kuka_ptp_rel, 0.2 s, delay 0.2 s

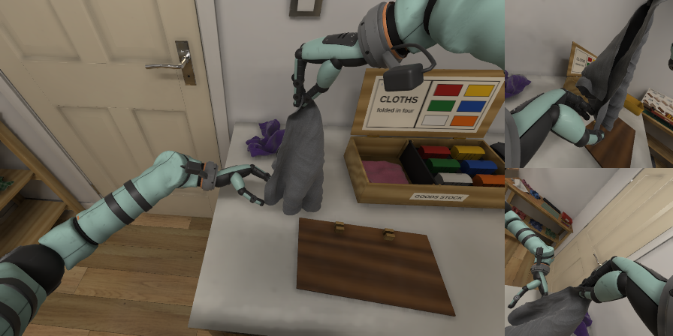R joints 90 60 -47 112 108 -73 41, 488 -37 371, 14 21 -97, 54 80 26, 0, tips 13 35 105, 19 40 105, 4 37 105. L joints 44 39 -37 94 130 -56 29, 465 11 151, -55 -78 -31, -82 58 0, 29, tips 13 -19 105, 18 -60 106, 3 -61 106. Torso joints 221. Base. Head 5 38. Camera 159 8 564, 68 7 -73, 9 -100 -1

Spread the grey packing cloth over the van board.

R: GRIP(0.2)
L: GRIP(18.9)
L: SET_thumb({thumb_x -0.1, thumb_y -6.3, thumb_z -0.1})
L: SET_index({index_x 0.0, index_y 6.2, index_z 0.0})
L: SET_middle({middle_x 0.0, middle_y 6.2, middle_z -0.1})
